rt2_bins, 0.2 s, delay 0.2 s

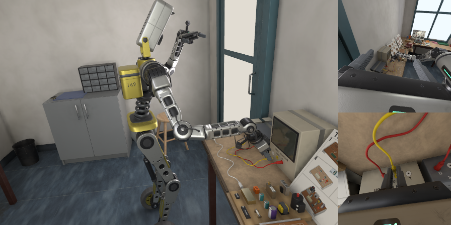R 486 -511 55, 51 -10 -85, 19 98 0, 12. L 390 101 588, 10 -99 -12, -98 -8 -16, 110. Base. Camera -144 -1227 666, 21 90 -37, 96 -26 -9

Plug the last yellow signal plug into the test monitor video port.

0 133 127 128 128 128 128 255 128 128 128 128 128 128 0 128 128 128
